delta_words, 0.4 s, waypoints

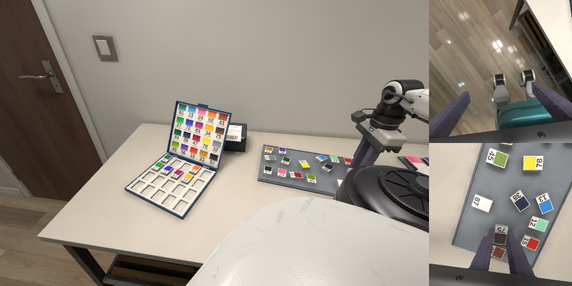R 465 431 466, 0 100 0, 8 0 100, 25. L -236 160 -45, 0 100 0, 57 0 82, 128. Base. Head -55 35. Camera 478, 0 57 82, 100 0 0

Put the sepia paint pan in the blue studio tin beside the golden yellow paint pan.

R left 134 up 23 near 7 ccw 16 close 5 L right 0 E500500
